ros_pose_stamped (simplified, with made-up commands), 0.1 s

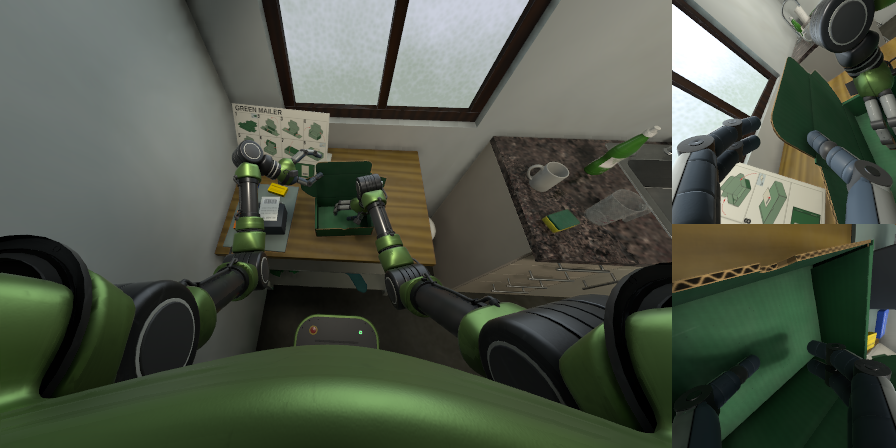R 578 -6 39, 10 60 -79, 12 78 61, 51, tips 0 -35 145, 12 33 146, -12 33 147. L 647 94 258, 48 -85 -21, -58 -13 -81, 50, tips 0 34 145, 12 -33 147, -12 -33 147. Base. Camera 95 4 864, 47 2 -88, 4 -100 0
right_pose: {position: {x: 0.5776, y: -0.0058, z: 0.0390}, orientation: {x: 0.076, y: 0.944, z: 0.321, w: 0.029}}
right_gripper: {position: 0.0511}
right_thumb: {thumb_x: 0.0000, thumb_y: -0.0351, thumb_z: 0.1451}
right_index: {index_x: 0.0115, index_y: 0.0333, index_z: 0.1464}
right_middle: {middle_x: -0.0115, middle_y: 0.0329, middle_z: 0.1465}
left_pose: {position: {x: 0.6471, y: 0.0940, z: 0.2575}, orientation: {x: 0.410, y: -0.660, z: 0.628, w: 0.029}}
left_gripper: {position: 0.0505}
left_thumb: {thumb_x: 0.0000, thumb_y: 0.0343, thumb_z: 0.1455}
left_index: {index_x: 0.0115, index_y: -0.0333, index_z: 0.1465}
left_middle: {middle_x: -0.0115, middle_y: -0.0332, middle_z: 0.1466}
base: {forward: 0.0000, left: 0.0000, turn_left: 0.000}

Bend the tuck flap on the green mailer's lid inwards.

right_pose: {position: {x: 0.5752, y: -0.0069, z: 0.0288}, orientation: {x: 0.077, y: 0.943, z: 0.324, w: 0.026}}
right_gripper: {position: 0.0755}
right_thumb: {thumb_x: 0.0000, thumb_y: -0.0599, thumb_z: 0.1446}
right_index: {index_x: 0.0115, index_y: 0.0332, index_z: 0.1465}
right_middle: {middle_x: -0.0115, middle_y: 0.0329, middle_z: 0.1470}
left_pose: {position: {x: 0.6579, y: 0.0921, z: 0.2347}, orientation: {x: 0.383, y: -0.677, z: 0.628, w: 0.030}}
left_gripper: {position: 0.0500}
left_thumb: {thumb_x: 0.0000, thumb_y: 0.0341, thumb_z: 0.1454}
left_index: {index_x: 0.0115, index_y: -0.0330, index_z: 0.1465}
left_middle: {middle_x: -0.0115, middle_y: -0.0335, middle_z: 0.1466}
base: {forward: 0.0000, left: 0.0001, turn_left: 0.000}
